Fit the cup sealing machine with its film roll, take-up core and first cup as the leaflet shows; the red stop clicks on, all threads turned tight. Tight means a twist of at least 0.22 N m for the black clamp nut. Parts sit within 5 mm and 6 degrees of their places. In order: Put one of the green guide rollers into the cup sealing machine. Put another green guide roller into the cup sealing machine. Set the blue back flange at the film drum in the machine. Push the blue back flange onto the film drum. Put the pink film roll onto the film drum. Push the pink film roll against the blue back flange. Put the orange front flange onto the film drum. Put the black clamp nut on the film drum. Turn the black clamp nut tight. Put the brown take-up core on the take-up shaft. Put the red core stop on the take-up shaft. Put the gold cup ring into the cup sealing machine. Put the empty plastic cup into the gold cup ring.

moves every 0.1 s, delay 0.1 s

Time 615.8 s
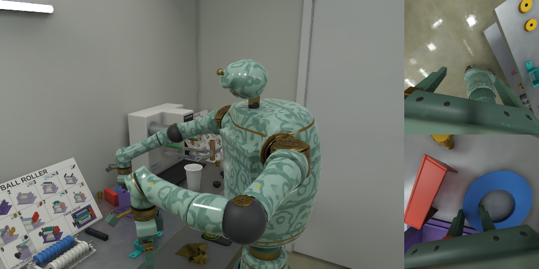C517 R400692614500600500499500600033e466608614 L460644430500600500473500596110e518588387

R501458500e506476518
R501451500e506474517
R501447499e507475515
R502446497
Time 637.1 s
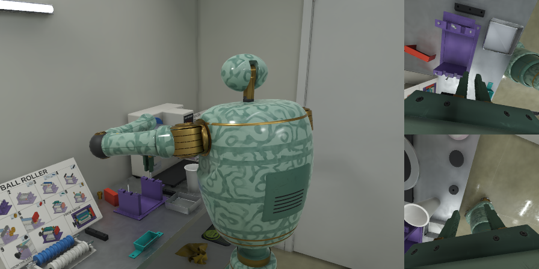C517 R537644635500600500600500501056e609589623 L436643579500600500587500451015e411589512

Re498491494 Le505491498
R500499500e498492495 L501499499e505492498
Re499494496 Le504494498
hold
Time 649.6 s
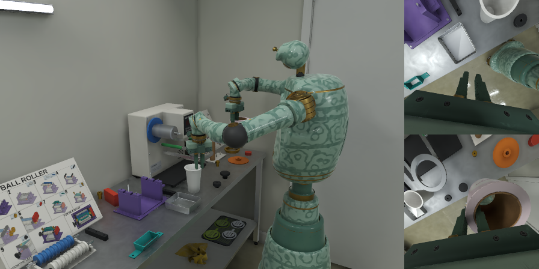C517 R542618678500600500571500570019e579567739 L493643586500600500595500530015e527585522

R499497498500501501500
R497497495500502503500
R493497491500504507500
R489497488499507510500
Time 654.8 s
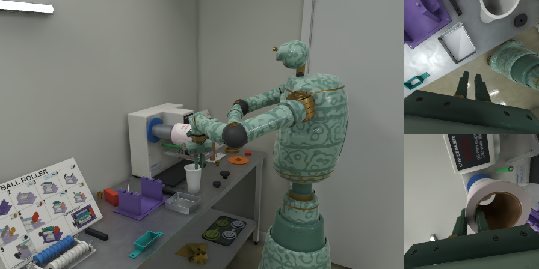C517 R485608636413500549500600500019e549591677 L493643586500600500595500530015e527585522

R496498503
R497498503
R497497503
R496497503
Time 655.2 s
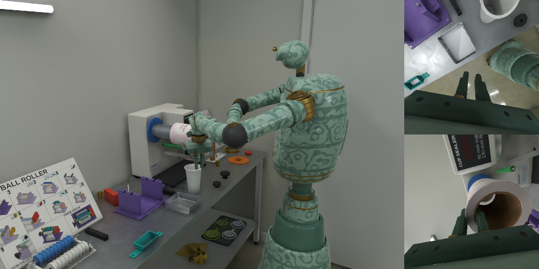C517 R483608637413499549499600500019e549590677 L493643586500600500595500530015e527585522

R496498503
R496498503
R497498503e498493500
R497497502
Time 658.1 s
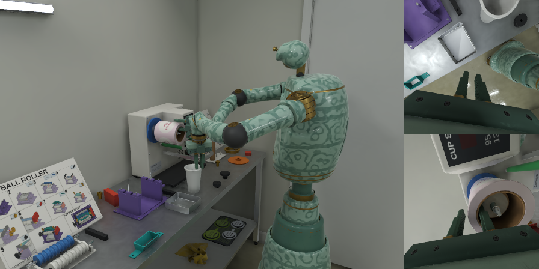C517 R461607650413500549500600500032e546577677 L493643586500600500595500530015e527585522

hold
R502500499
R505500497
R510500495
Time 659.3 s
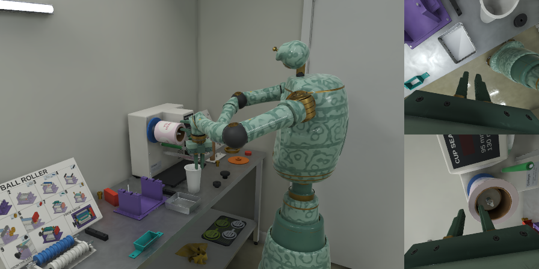C517 R470608645413499549499600500032e547581678 L493643586500600500595500530015e527585522

R500500500500500500468
hold
hold
hold
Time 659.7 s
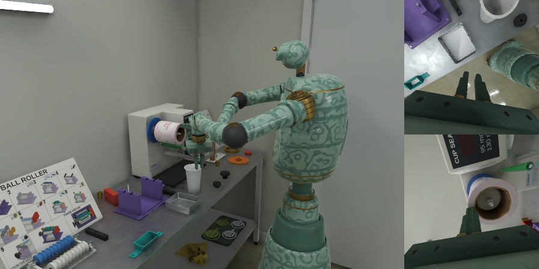C517 R469608645413500549500600500000e547581678 L493643586500600500595500530015e527585522

hold
R499499501
R496499503
R492499505
R489499507e498493497
R487499508
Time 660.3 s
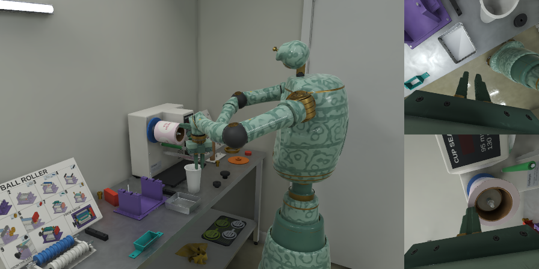C517 R468608646413499549499600500000e547581678 L493643586500600500595500530015e527585522

R487499508
R491499506
R495499504
hold
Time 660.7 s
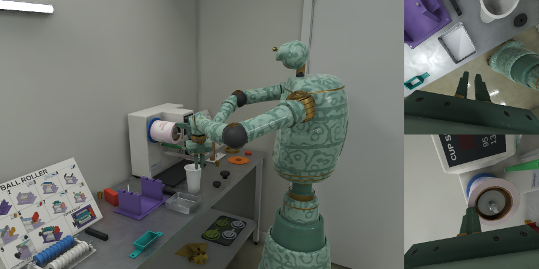C517 R463608649413500550499600500000e546578677 L493643586500600500595500530015e527585522

hold
R500500501
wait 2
R499500501
hold
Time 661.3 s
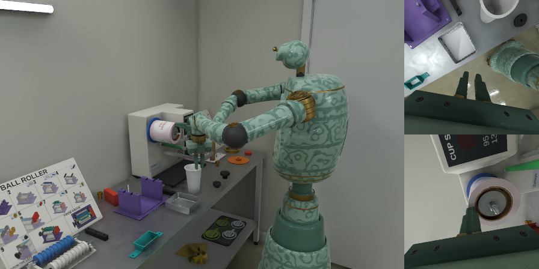C517 R462608649413499549499600500000e546578677 L493643586500600500595500530015e527585522

R498500502
R498500502
R497499503
R496499503
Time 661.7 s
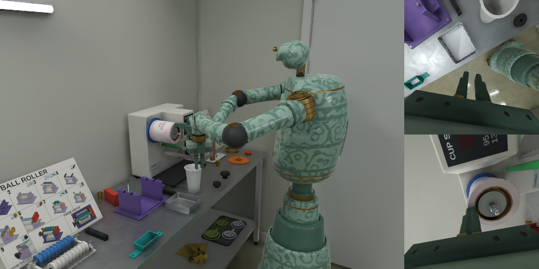C517 R461608649413499549499600500000e546578677 L493643586500600500595500530015e527585522

R496499503
R496499504
hold
hold
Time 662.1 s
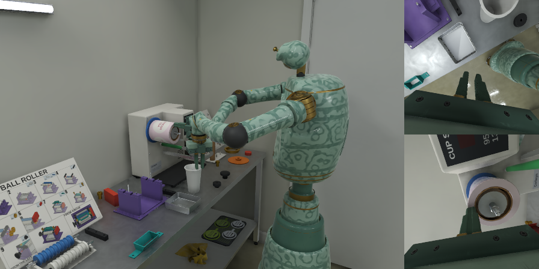C517 R461608649413500549500600500000e546578676 L493643585499600500595500530015e527585522

hold
R499499502
R504499499
R514499493
R526500487e501505503
R534503487499501499500e502509507
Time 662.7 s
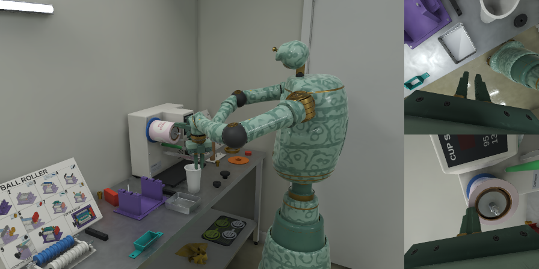C517 R463608649413500550500600500000e546579677 L492643586500600500595500530015e527585522

R537507494497502497500e504515514
R536514508494503494500e506519524
R534519522491503492500e509520532
R532523532489504490500e512520538
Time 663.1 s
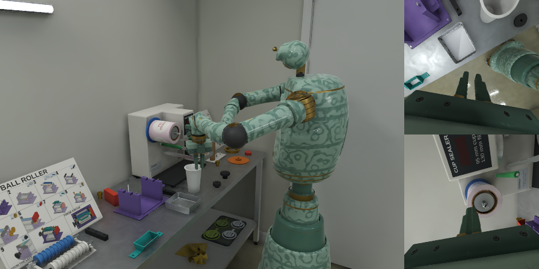C517 R477611647414506551505600495000e548584684 L493643586500600500595500530015e527585522

R530525538488505488500e515517541
R530527540488505487500e518515542
R530527540488505488517e520512541
R530527540488505488500e522508541
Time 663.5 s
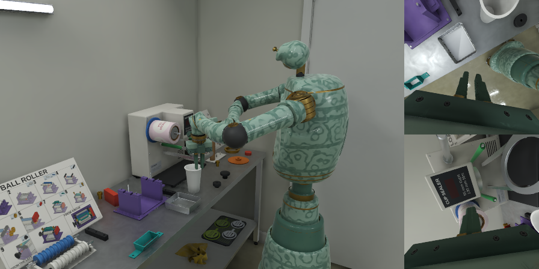C517 R490621662420529552521595478000e554591701 L493643586500600500595500530015e527585522

R531527540488505487523e524504540
R531526540487505487500e527501540
R531527539487505487516e529498539
R531527539487505487500e531496538
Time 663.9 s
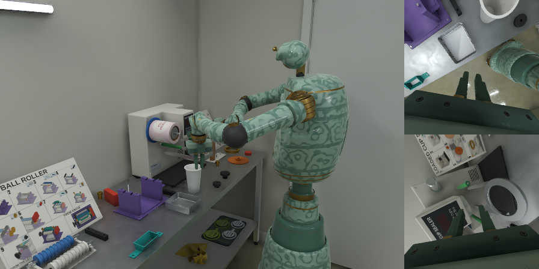C517 R503632678431552550535585460033e564593718 L493643586500600500595500530015e527585522

R531526539488505487515e534494537
R531526538488505487500e537493535
R532525538488505487500
R532525537487504487500
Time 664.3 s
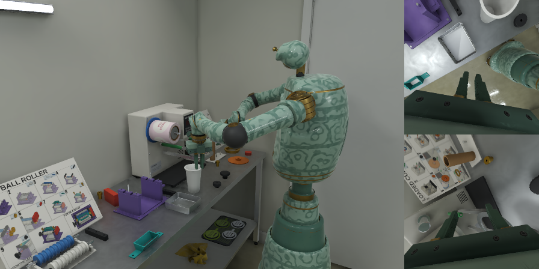C517 R516644695446572543546569443064e578591734 L493643586500600500595500530015e527585522

R531525538487504488500
R531524538488504488500
R531524537488504487503
R531524537488505487500
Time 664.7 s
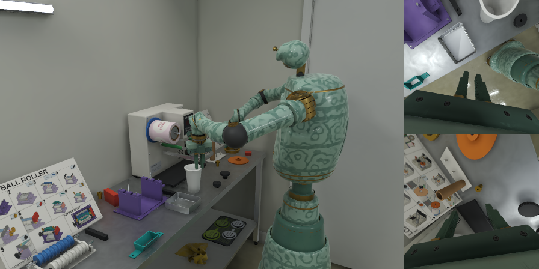C517 R529655711463587532553548430064e596587746 L493643586500600500595500530015e527585522

R532524537487505487500
R532523537487504488500
R531523536488504488500
R529523534489504488500
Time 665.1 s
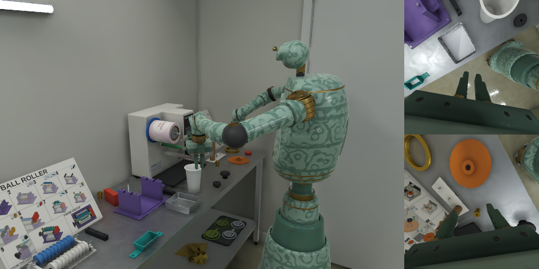C517 R542665727482597516554523419067e610584751 L493643586500600500595500530015e527585522

R527524531490504489500
R521525523492503492500
R513526515495501495500
R507525507
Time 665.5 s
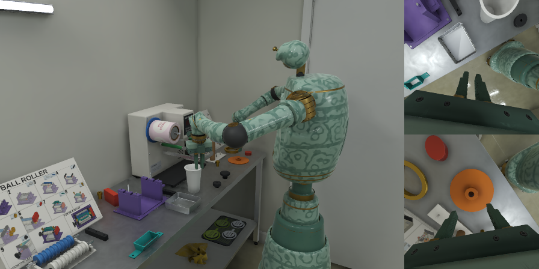C517 R554677740499600501551502414067e615584751 L493643586500600500595500530015e527585522

R503523502499500499500
R500516500
R500510500
hold
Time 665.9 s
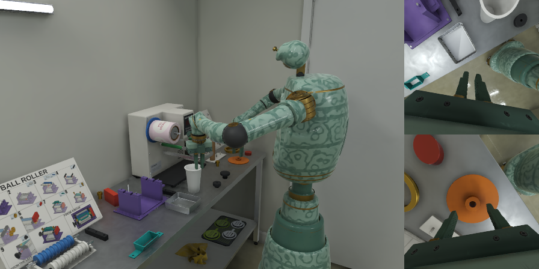C517 R555685741500600499551499414067e613588750 L493643586500600500595500530015e527585522

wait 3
R500500500
hold
hold
R500500500
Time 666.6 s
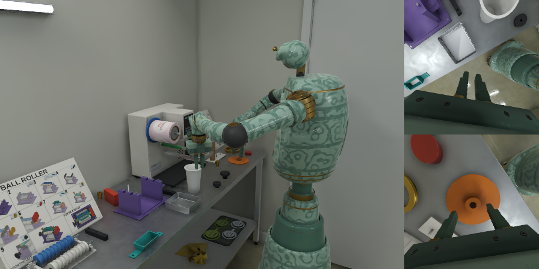C517 R555686741500600500551500414067e613588750 L493643586500600500595500530015e527585522

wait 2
R500500499501500500496
R500501499
R501502499500500500496
R502503500
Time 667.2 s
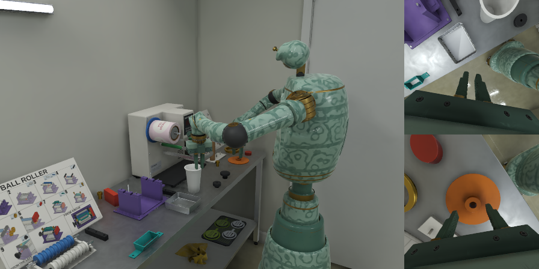C517 R555686741500600501551500414060e612588750 L493643586500600500595500530015e527585522

R503504500500500500497
R503505500
R502505499500501500497
R502505499e497499500
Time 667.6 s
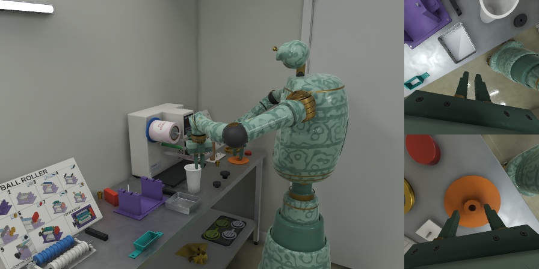C517 R556689741500600500551500414054e612589750 L493643586500600500595500530015e527585522

R502505499500500500497
R501505500
R501505500500500500497
R501505500
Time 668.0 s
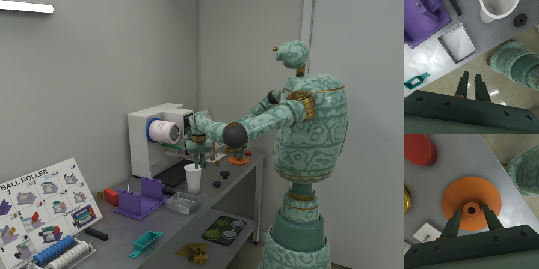C517 R556691741500600500551500414048e611589749 L493643586500600500595500530015e527585522

R501505500
R500505500
R500503500
hold
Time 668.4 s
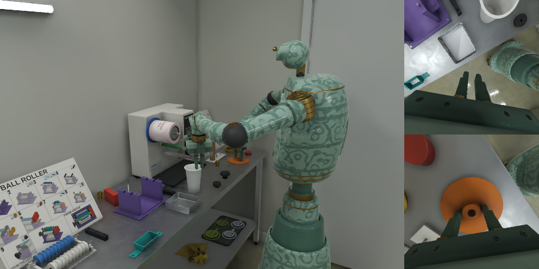C517 R556693741501600500551500414048e611591749 L493643586500600500595500530015e527585522

hold
R500502500500500501460
R500502500501500501460
R500502500501500500460
R500500500500500500490
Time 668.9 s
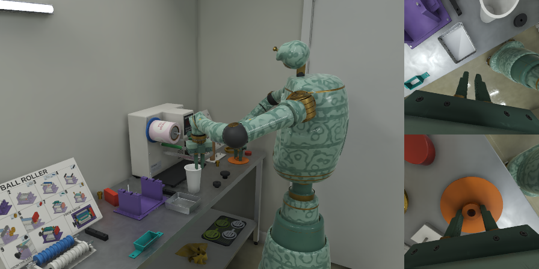C517 R556693741500600501551501414039e611591749 L493643585500600500595500530015e527585522

R500500500500500500490
R500500500500500500490
R500500500
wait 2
R500496500
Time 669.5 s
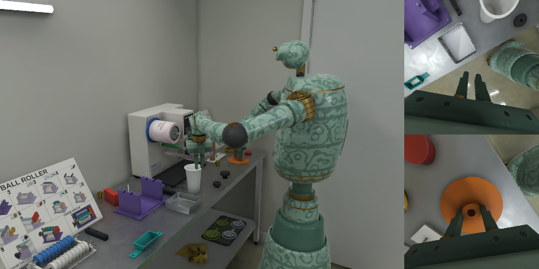C517 R556693741500600501551500414039e610591749 L493643586500600500595500530015e527585522

R500490500
R501479500500500501500
R501469499
R498459497501500502500
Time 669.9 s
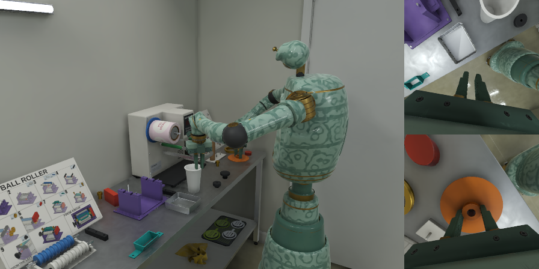C517 R556687741499600501551501414039e612588750 L493643586500600500595500530015e527585522

R494453493503499504500
R490452487506497506500
R486452482508497508500
R482452479510496510500
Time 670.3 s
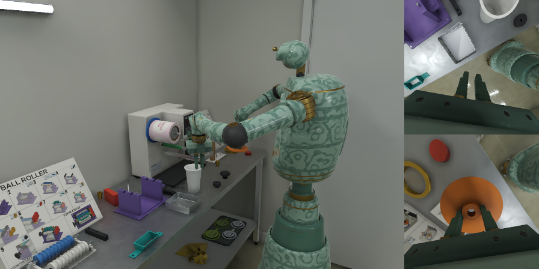C517 R552665736490599508553512416039e619580753 L493643586500600500595500530015e527585522

R481453477511496511500
R481454477512496512500
R480453476512496512500
R480453476511496512500
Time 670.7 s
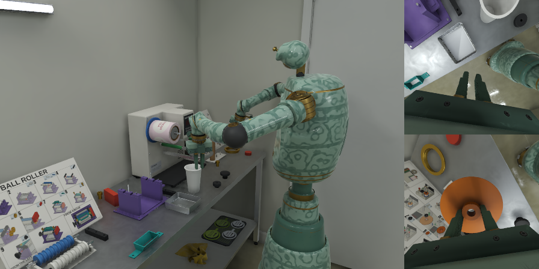C517 R545648728475594522554532422039e619577753 L493643586500600500595500530015e527585522

R480454475511496512500e477493498
R478461472511496511500e467497495
R476468469512496511500e459501492
R473479464512495512500
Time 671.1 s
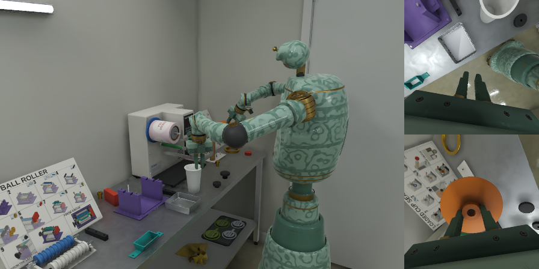C517 R536630717458584534551553432039e609576752 L493643586500600500595500530015e527585522

R471487460512495512500
R469493456511496512500
R468495455511496512500
R469496455511496512500
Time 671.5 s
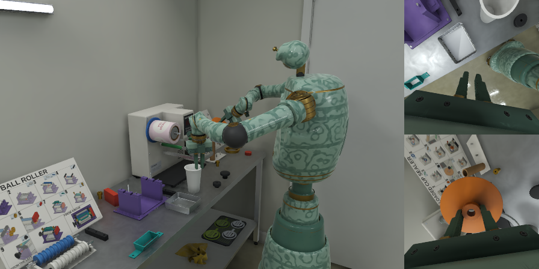C517 R523625699442568544544572446039e587580743 L493643586500600500595500530015e527585522

R470496454512496512500
R470496454512496511500
R469496454511495511500
R469496455511495512500e470509454
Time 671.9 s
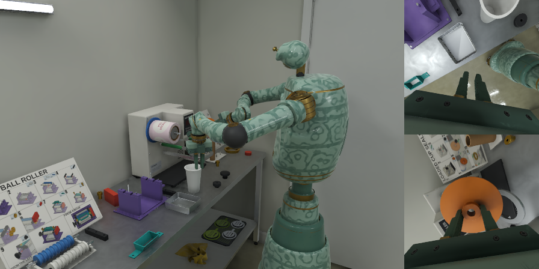C517 R510624680429549551533587463039e566587725 L493643586500600500595500530015e527585522

R470497455511495512500e473506452
R471496455512495511500e476503451
R471496455512495511500e479500450
R470496455511495511500e482495448
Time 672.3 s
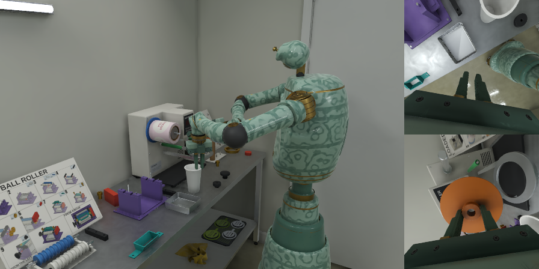C517 R497622661419527552519596480039e555590704 L493643586500600500595500530015e527585522

R470496456511495511500e485492446
R470497461510496510500e489490450
R471498470508496508500e493490457
R472498484506497505500
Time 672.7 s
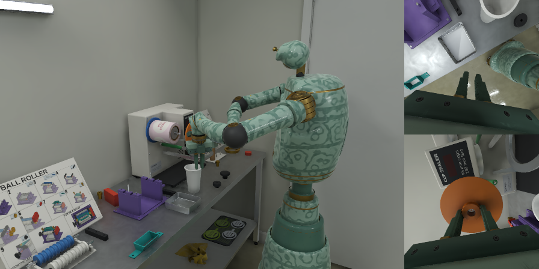C517 R484621643414505550503600495039e548588681 L493643586500600500595500530015e527585522

R475498497504498503500
R482499504
R489500506
R495500505
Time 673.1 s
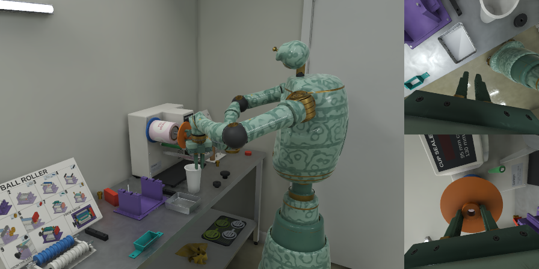C517 R474620640412499548499600500039e547584672 L493643586500600500595500530015e527585522

R498500503
hold
hold
hold
hold
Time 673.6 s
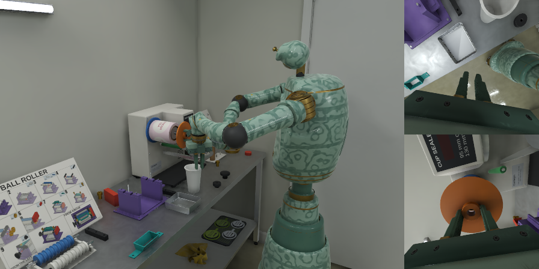C517 R474620641412499548499600500039e547584672 L493643586500600500595500530015e527585522

R501500501
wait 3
R500499501
R499499502
R496498504e501503503
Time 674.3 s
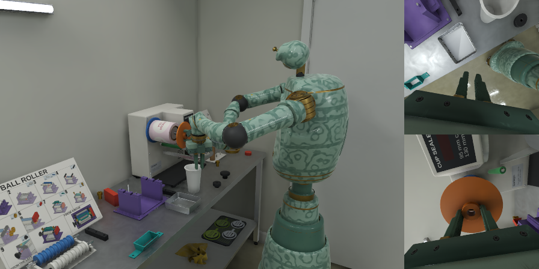C517 R474620642412499548499600500039e547584672 L493643586500600500595500530015e527585522

R494498506e501504504
R492498506
R491498506
R492498505
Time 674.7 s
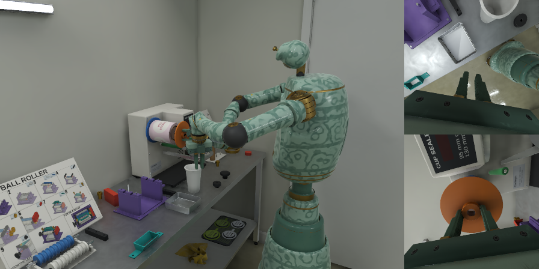C517 R471620644412499548499600500039e548585673 L493643586500600500595500530015e527585522

R493498505
R496499503
R498499502
hold
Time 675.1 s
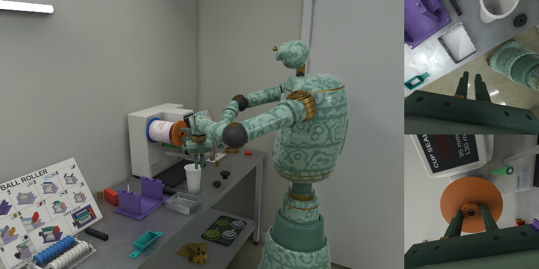C517 R468620646412499548499600500039e547584674 L493643586500600500595500530015e527585522

R500499501
hold
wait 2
R500499500
R499499500
